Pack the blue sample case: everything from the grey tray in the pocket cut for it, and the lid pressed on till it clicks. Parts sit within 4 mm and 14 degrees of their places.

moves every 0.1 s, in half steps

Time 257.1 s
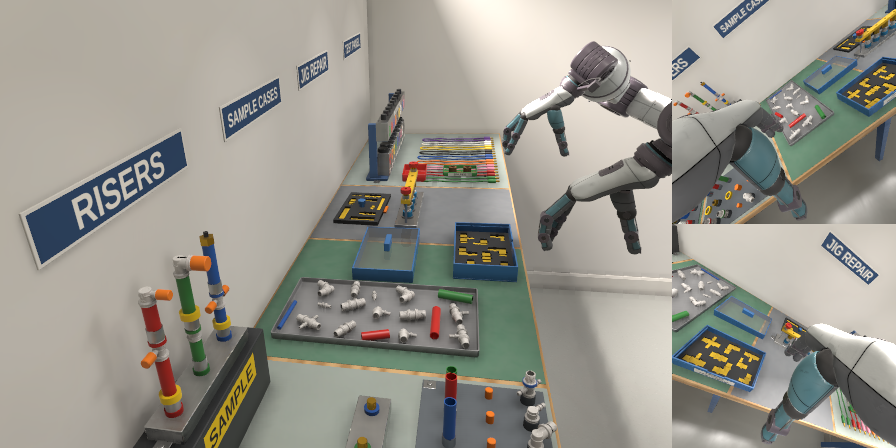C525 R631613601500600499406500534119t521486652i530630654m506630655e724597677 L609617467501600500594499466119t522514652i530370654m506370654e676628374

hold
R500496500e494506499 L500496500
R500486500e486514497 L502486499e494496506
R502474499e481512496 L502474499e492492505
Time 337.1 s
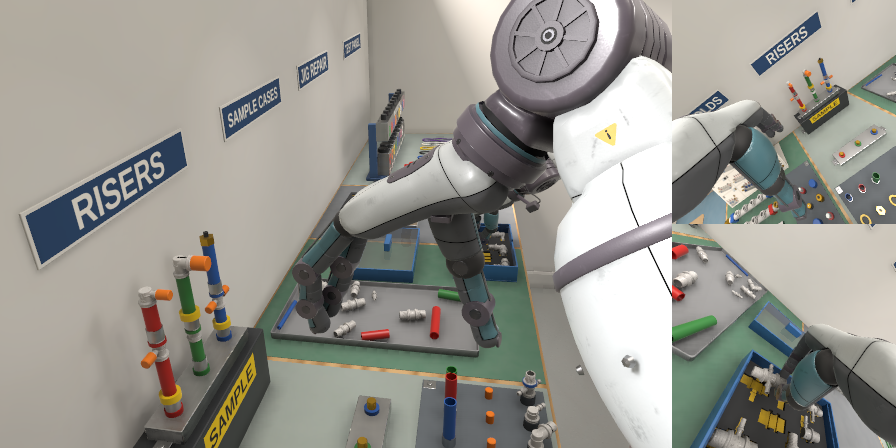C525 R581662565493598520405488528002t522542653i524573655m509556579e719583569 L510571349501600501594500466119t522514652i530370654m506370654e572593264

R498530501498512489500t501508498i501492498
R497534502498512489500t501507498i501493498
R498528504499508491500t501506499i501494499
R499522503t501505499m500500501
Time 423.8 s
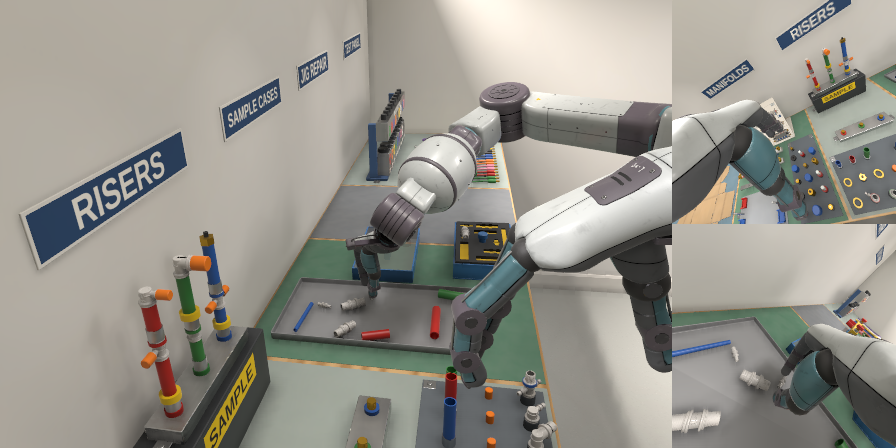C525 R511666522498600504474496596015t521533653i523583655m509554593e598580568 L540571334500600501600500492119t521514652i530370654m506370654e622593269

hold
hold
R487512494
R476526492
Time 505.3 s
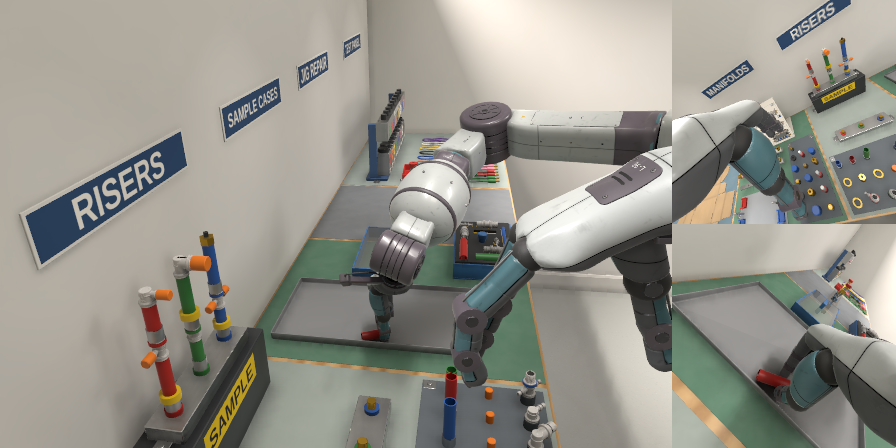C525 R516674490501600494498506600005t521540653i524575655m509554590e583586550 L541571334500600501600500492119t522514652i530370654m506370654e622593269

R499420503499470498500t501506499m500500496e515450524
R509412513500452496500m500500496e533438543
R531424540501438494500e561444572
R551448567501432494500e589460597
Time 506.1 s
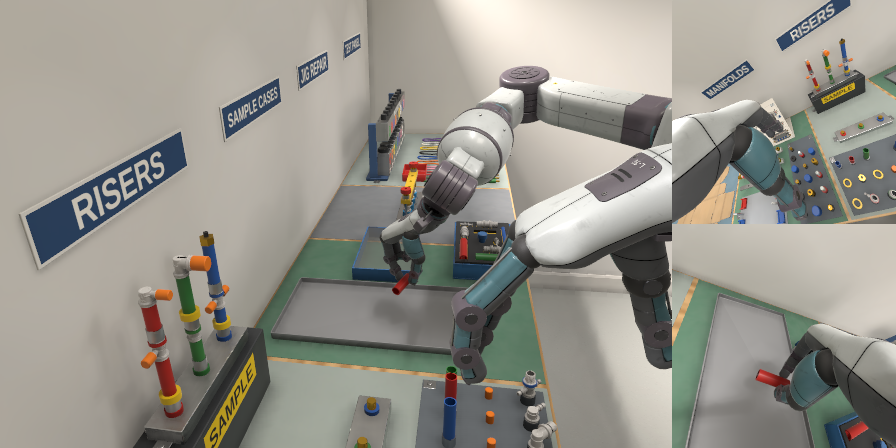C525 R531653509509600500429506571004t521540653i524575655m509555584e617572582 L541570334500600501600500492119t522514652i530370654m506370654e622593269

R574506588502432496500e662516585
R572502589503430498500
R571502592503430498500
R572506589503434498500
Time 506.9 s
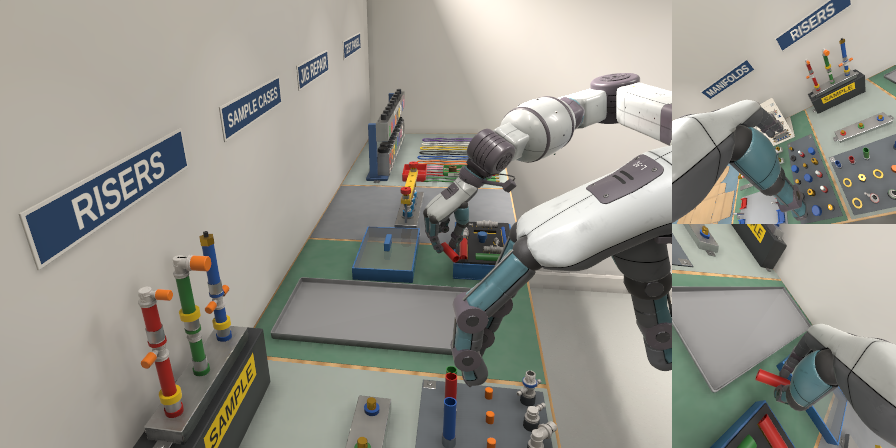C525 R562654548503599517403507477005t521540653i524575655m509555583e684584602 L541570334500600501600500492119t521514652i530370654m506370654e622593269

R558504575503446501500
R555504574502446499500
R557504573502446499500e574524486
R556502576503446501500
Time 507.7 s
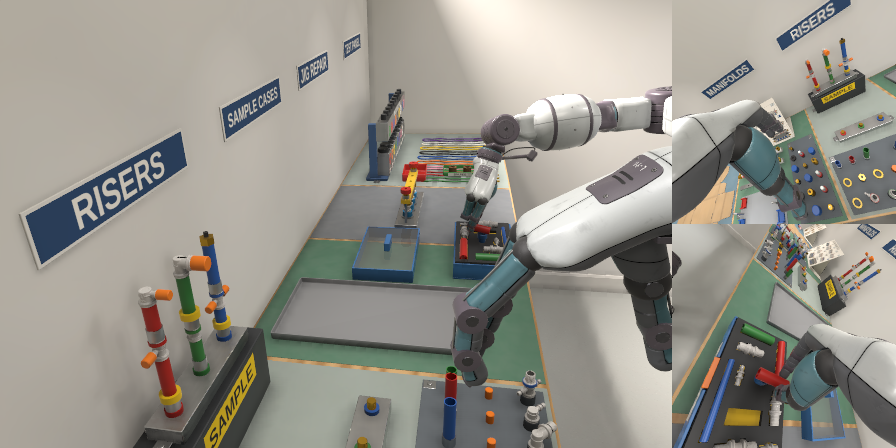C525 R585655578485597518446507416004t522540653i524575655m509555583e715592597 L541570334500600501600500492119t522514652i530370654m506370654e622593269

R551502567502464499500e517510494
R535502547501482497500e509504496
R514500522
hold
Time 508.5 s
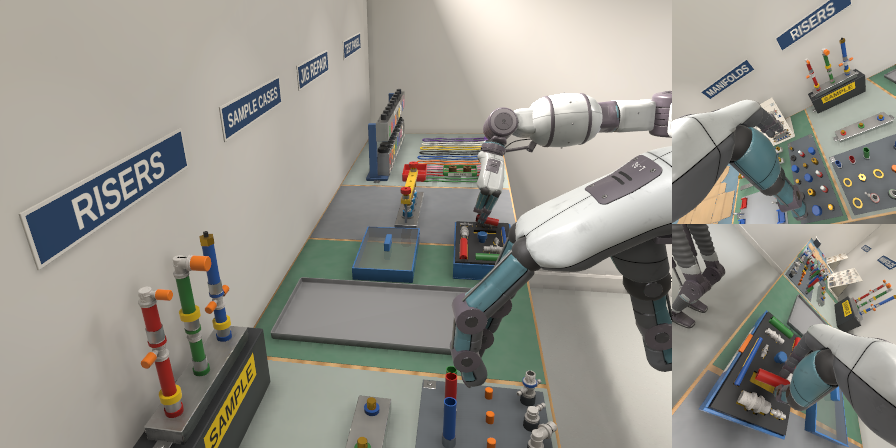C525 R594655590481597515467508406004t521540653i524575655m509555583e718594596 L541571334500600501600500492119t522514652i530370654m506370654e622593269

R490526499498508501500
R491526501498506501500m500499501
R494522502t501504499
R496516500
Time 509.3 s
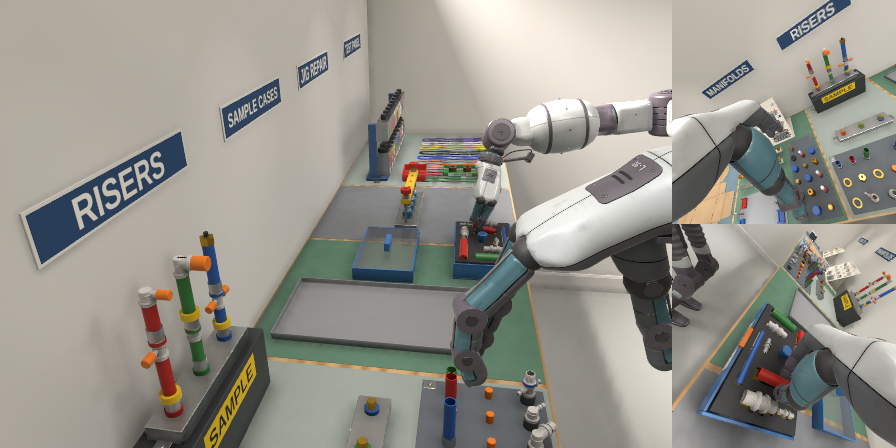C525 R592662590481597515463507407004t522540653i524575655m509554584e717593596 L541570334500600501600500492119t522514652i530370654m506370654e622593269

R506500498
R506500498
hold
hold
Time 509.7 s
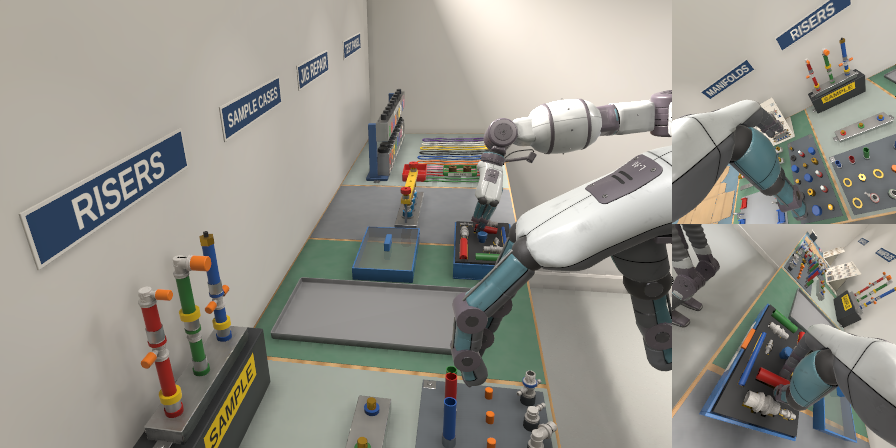C525 R593662590481597515463507407004t522540653i524575655m509554584e718593596 L541570334500600501600500492119t522514652i530370654m506370654e622593269

hold
Rt500502500i500498500
R502500499t499500500i500499500
Rt500499500i500501500
hold
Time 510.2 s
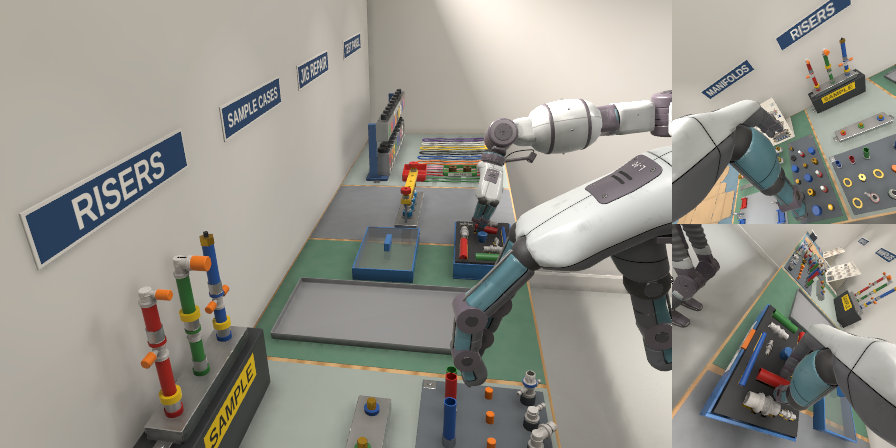C525 R593662590481597515463507407005t521539653i524576656m509554584e718593596 L541571334500600501600500492119t522514652i530370654m506370654e622593269

Rt501499500i500501500
Rt501499500i500502500
Rt500497500i499503500
Rt500498500i500503500m500500503
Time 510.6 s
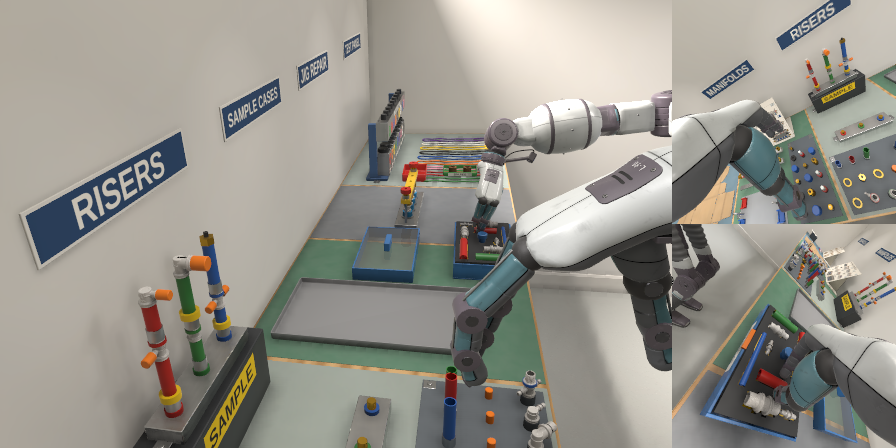C525 R594662590481597515463507407008t522538653i523578655m509554584e718593596 L541570334500600501600500492119t522514652i530370654m506370654e622593269

Rm500501504
Rm500501504
Rm500500503
Rm500500503
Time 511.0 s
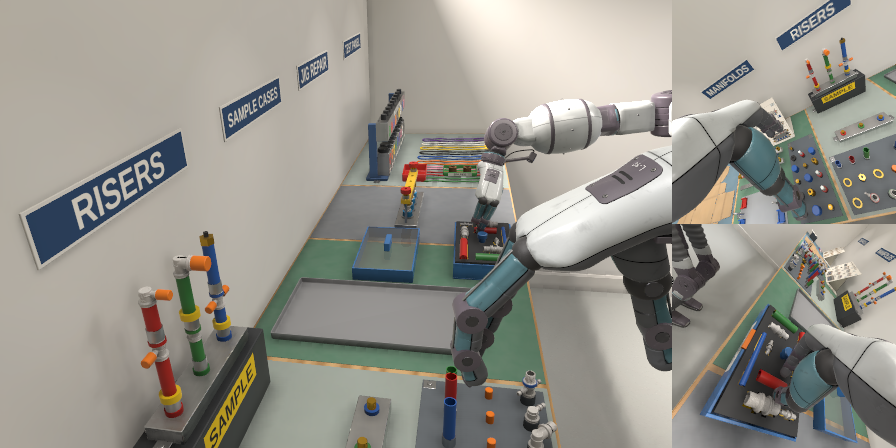C525 R594662590481597515463507407010t522537653i524580655m509555589e718593596 L541570334500600501600500492119t522514652i530370654m506370654e622593269

Ri500500499
Rm500500502
R502488499
R503470498m499499502e509510496
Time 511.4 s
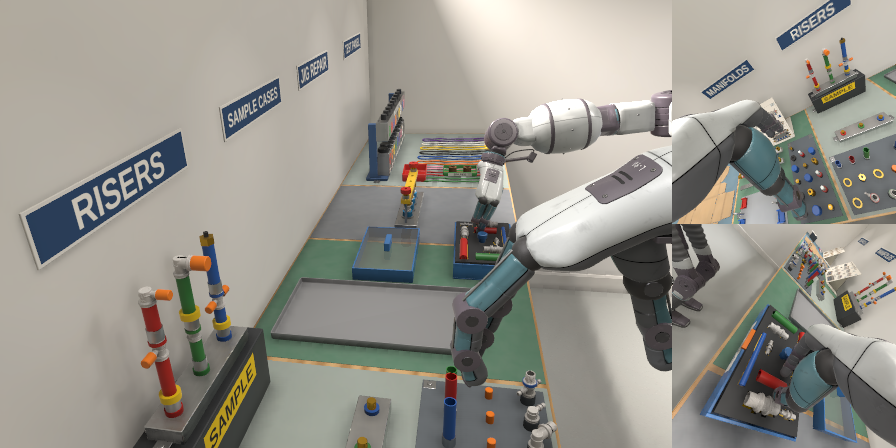C525 R594661590481597515463507407010t522537653i524580655m509555592e719593596 L541571334500600501600500492119t522514652i530370654m506370654e622593269

R498454501493500493500t499500500
R487444509484502479500m500500501
R469450515480500473500
R451472520481500474500
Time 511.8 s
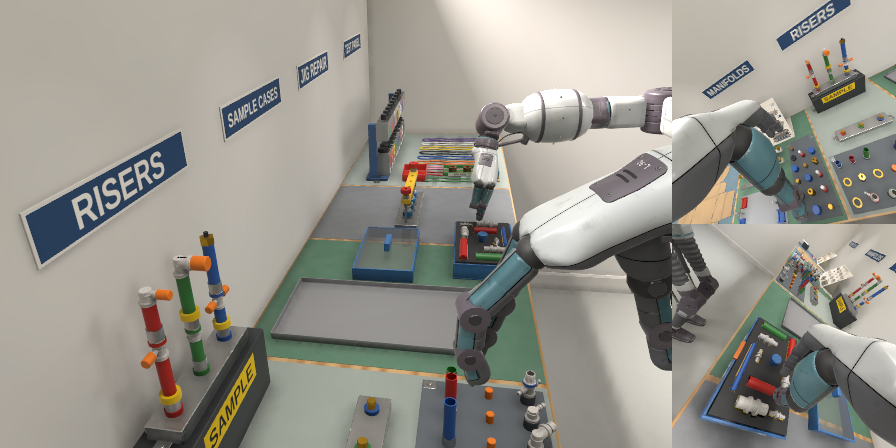C525 R592651591492599506463502407010t521537653i524580655m509554593e710591598 L541570334500600501600500492119t522514652i530370654m506370654e622593269

R454490518486500483500
R477498508495500492500
R497498502
hold
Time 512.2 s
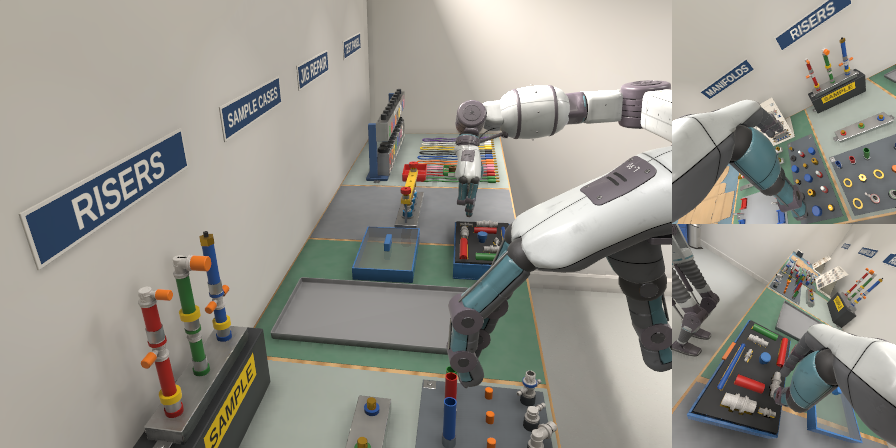C525 R586650593500600499464499407010t521537653i524580655m509554593e700588600 L540571334501600501600499492119t522514652i530370654m506370654e622593269

hold
hold
hold
R497502499
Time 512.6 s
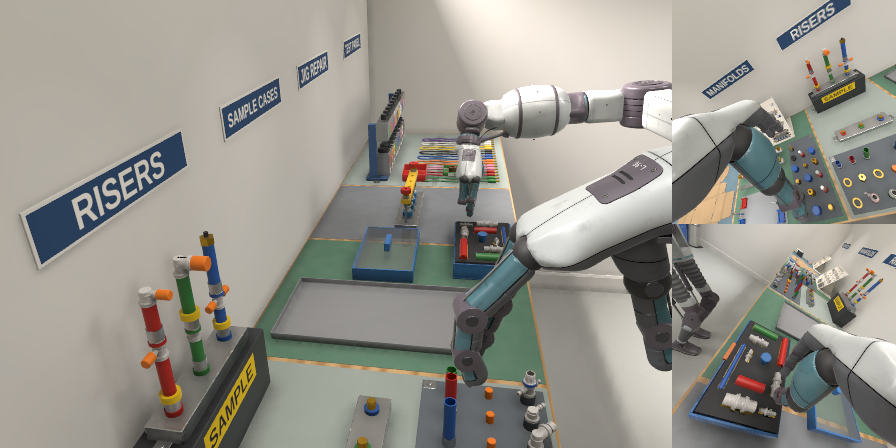C525 R586650593500600500464500407010t521537653i524580655m509554593e700588600 L541571334500600501600500492119t522514652i530370654m506370654e622593269

R498500501
hold
R500500500
hold
hold
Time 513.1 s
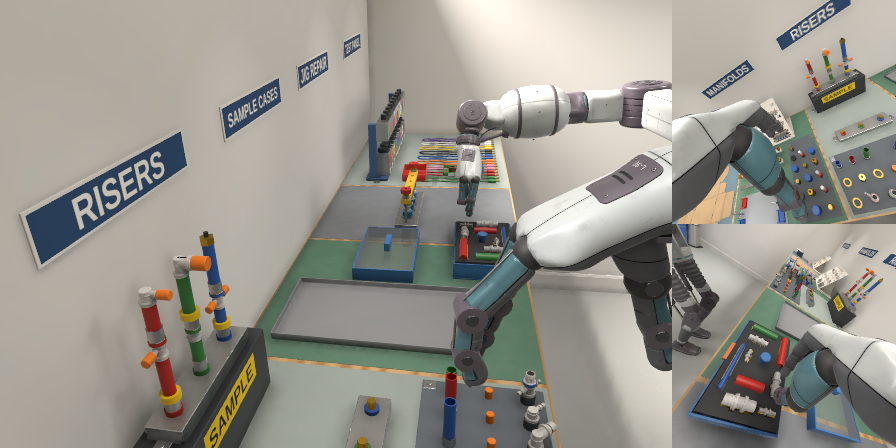C525 R586650593500600500464500407010t521537653i524580655m509554593e700587600 L541570334500600501600500492119t522514652i530370654m506370654e622593269

Rt500495501i500507502m499500505
Rt500480503i501519503m499503523
Rt500463501i505536501m498528549
Rt501460498i506540497m500567552
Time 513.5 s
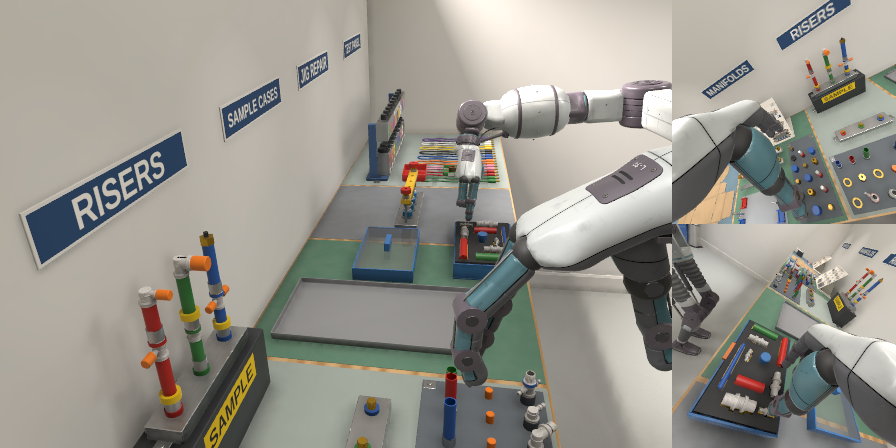C525 R586650593500600500464500407043t521516656i525601658m507560622e700587600 L541570334500600501600500492119t522514652i530370654m506370654e622593269

Rt501471496i507528496m502563532
Rt500484496i506513497m503543509
Rm501519500
Rt500497499
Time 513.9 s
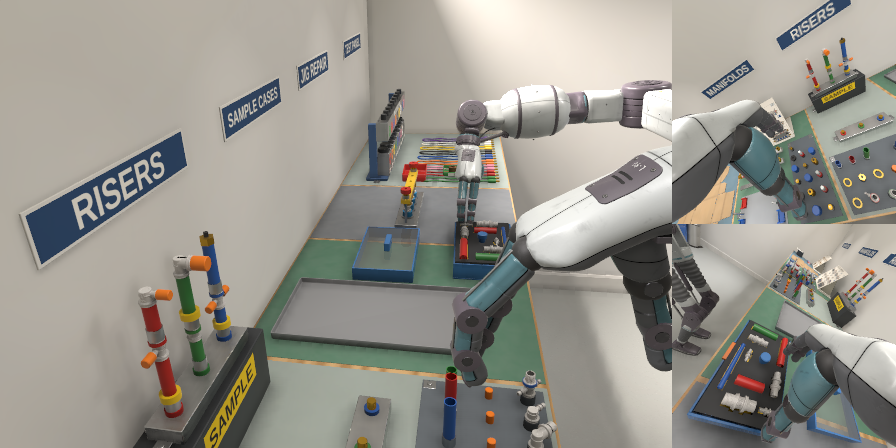C525 R586650593500600500464500407119t521487652i533629654m509626655e700587600 L541571334500600501600500492119t522514652i530370654m506370654e622593269

R497500499t500506501i500496501m500498500
R479500497500504500500t500510502i500492501m500491500
R456500495499510498500t500513501i500489501m500488500
R435500492500528500500t500512500i500490500m500489500
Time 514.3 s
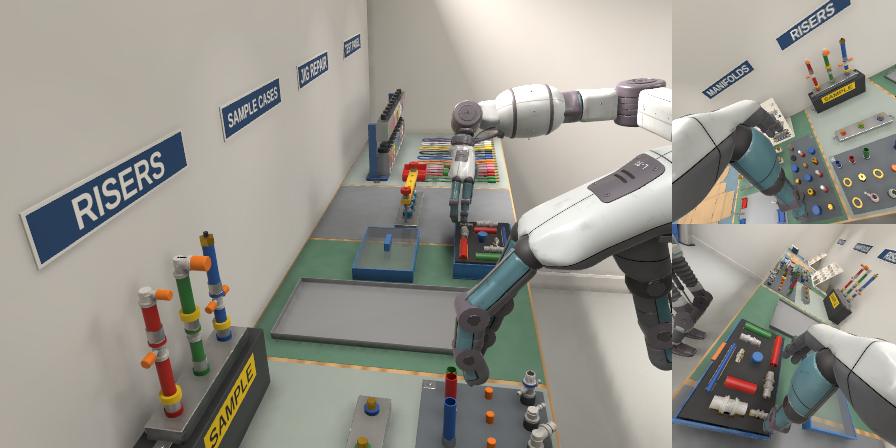C525 R582650593500600500460500408104t522496653i533621655m509620654e696586601 L541570334500600501600500492119t522514652i530370654m506370654e622593269

R427500490498548501500t500511500i500490500m500490500
R424498490499560503500t500510500i500490500m500490500
R424498490499564503500t500510500i500490500m500489500
R424498490500564504500t500511500i500490500m500489500
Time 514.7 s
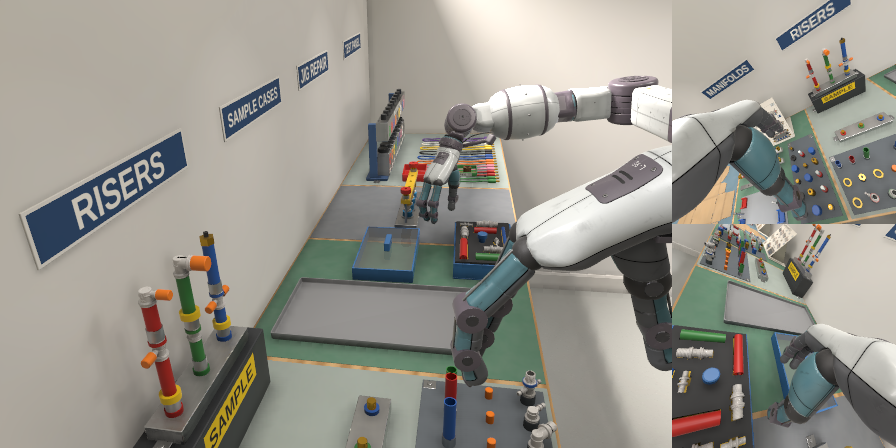C525 R564650590500600499424499435073t522512653i533606655m509605654e691585602 L541570334500600501600500492119t522514652i530370654m506370654e622593269

R424500490500564504500t500511500i500490500m500489500
R424500490500562504500t500510500i500489500m500489500
R423498488500562507500t500509500i500489500m500489500
R423498488502562506500t500509500i500489500m500494500
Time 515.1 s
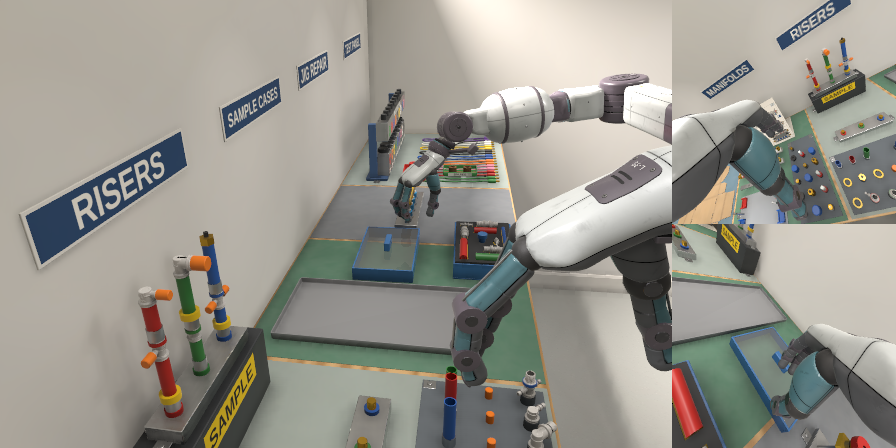C525 R547650588498600498403498475047t522524653i533592655m509591654e686583602 L541571334500600501600500492119t522514652i530370654m506370654e622593269

R427500490502562506500t500507500i500495500m500495500
R427502490502560506500t500502500i500496500m500496500
R429508489503558505500t500499500m500499500e433484500
R437518491502542503500t500499500i500499500m501500500e436484496
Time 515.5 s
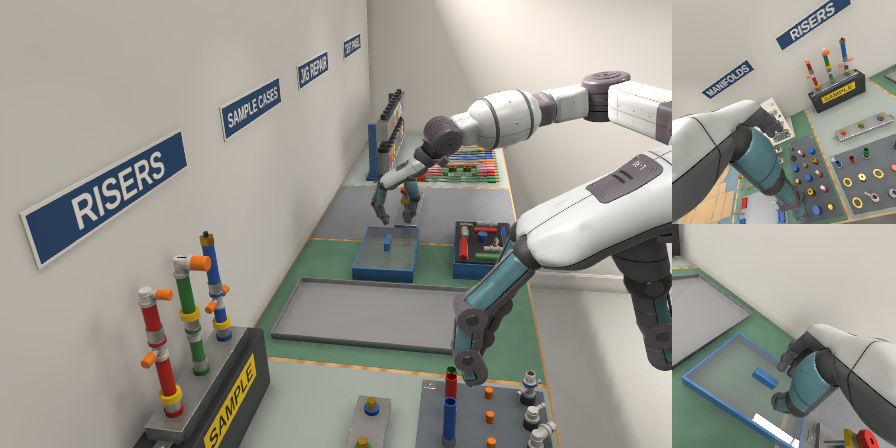C525 R532651586496600500402496517039t522528653i533586655m509588654e674581602 L541570334500600501600500492119t522514652i530370654m506370654e622593269

R451526494i500499500m501500500e445486495
R475528497t500504499i500498499m500498499e469498496
R490510499t500502500i501500500m500499500
Rt500503500i500499500m500499500
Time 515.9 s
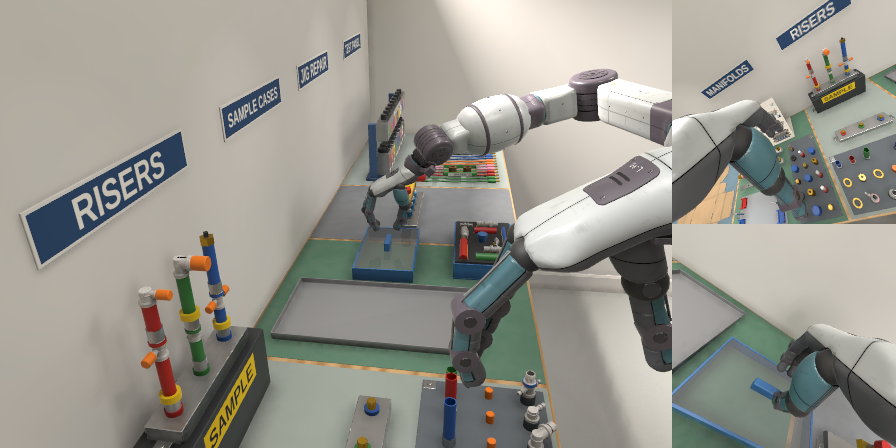C525 R527655586496600500402496521036t522530653i534585654m509587654e666580601 L540571334500600501600500492119t522514652i530370654m506370654e622593269

Rt500502500m500499500
Rt499500500i500501500
Rt500499500
R499506498i500501500
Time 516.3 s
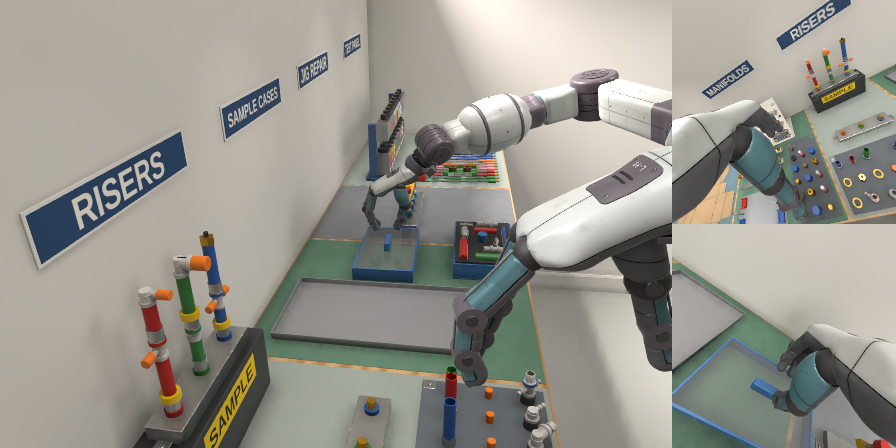C525 R527655586495600501402495521035t521530653i534586655m509586654e666580601 L541571334500600501600500492119t522514652i530370654m506370654e622593269

R498520489500502500500
R499534484
R499540487
R497538492
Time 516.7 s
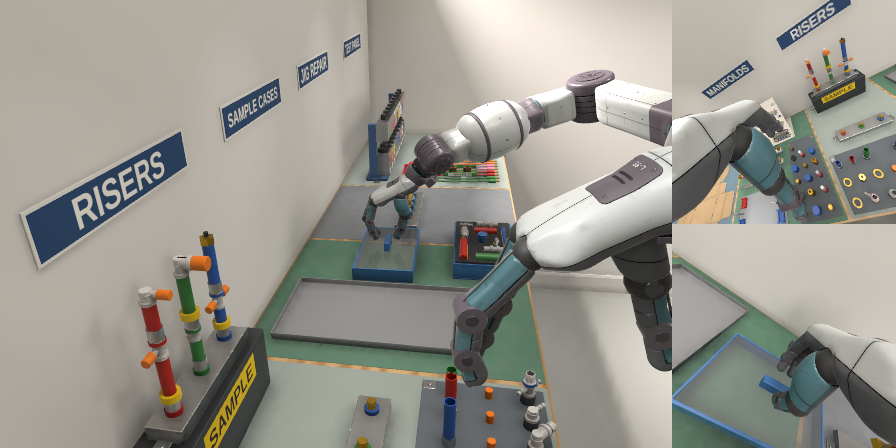C525 R527662583496600501403495522036t522530653i534586655m509586654e664580601 L541571334500600501600500492119t522514652i530370654m506370654e622593269

R500532496
R502524499
hold
R500504500
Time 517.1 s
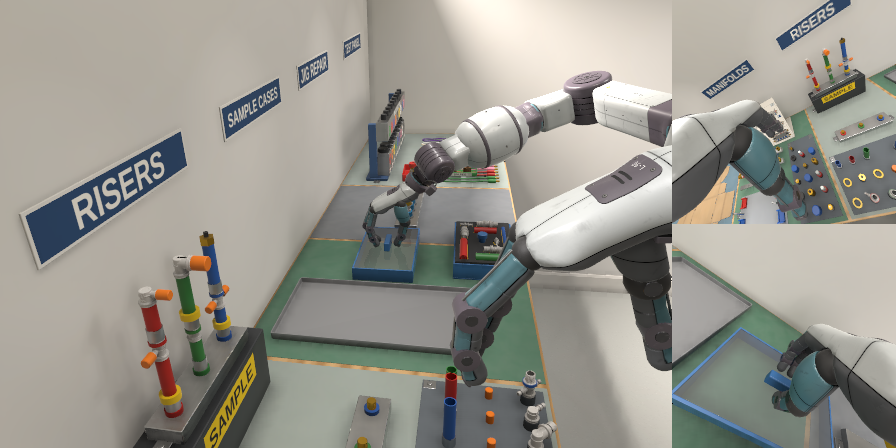C525 R527666583496600501403495522036t522530653i534586655m509586654e663581601 L541570334500600501600500492119t522514652i530370654m506370654e622593269

Rm500501500
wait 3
R502498499
R503498501
hold
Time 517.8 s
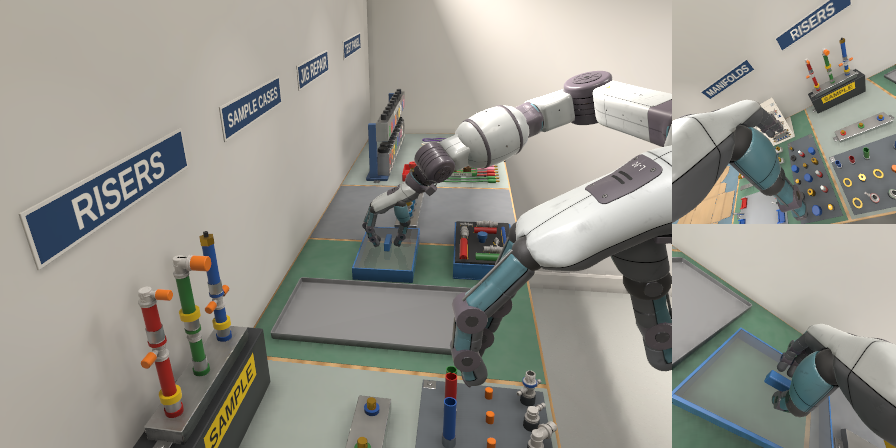C525 R527666583495600501403495522036t522530653i534586655m509587654e663581601 L541571334500600501600500492119t522514652i530370654m506370654e622593269

hold
hold
Rt500504500i500496500m500497500
Ri500495500m500496500
Rt500504500i500495500m500496500
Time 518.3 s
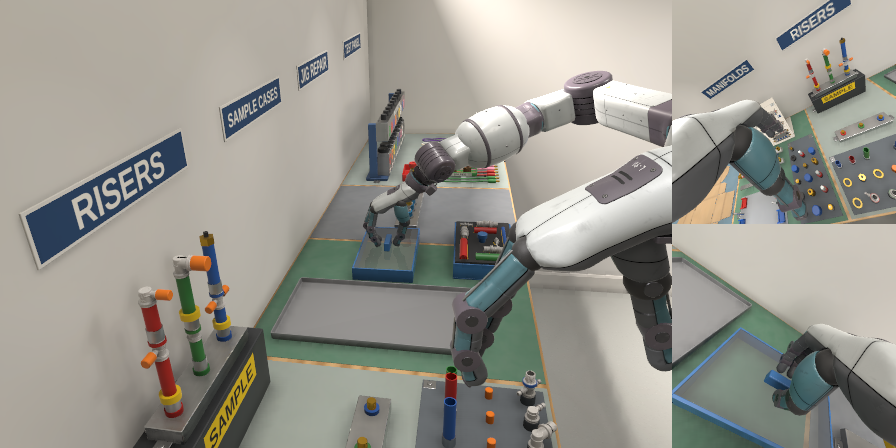C525 R527666583495600501403495522029t522533653i534582655m509584654e663581601 L541571334500600501600500492119t522514652i530370654m506370654e622593269

Rt500504500i500495500m500496500
Ri500495500m500496500
Rt500503500i500495500m500496500
Rt500503500i500495500m500496500
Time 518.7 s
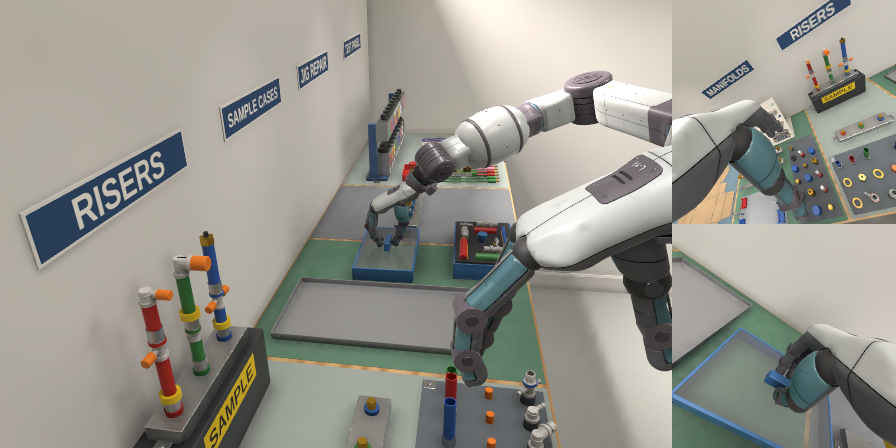C525 R527666583495600501403495522020t522537653i534576655m509579654e663581601 L541570334500600501600500492119t522514652i530370654m506370654e622593269

Rt500504500i500495500m500496500
Rt499504500i500495500m500496500
Rt499499500i500494500m500496500
Ri500499500m500496501
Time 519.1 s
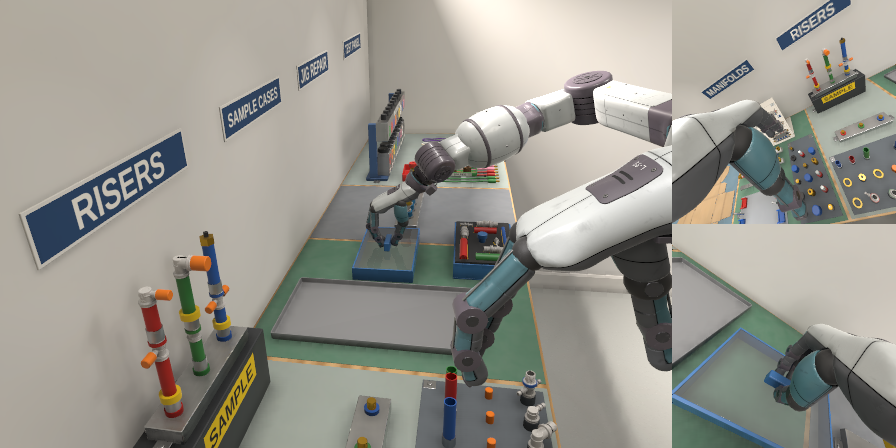C525 R527666583495600501403495522014t521538653i534572656m509574654e663581601 L541570334500600501600500492119t522514652i530370654m506370654e622593269

R500500500m500496500
Rm500495500
Rt500502499i500498499m500499499
Rt501513497i499492498m499495498
Rt502524493i498488496m499491495
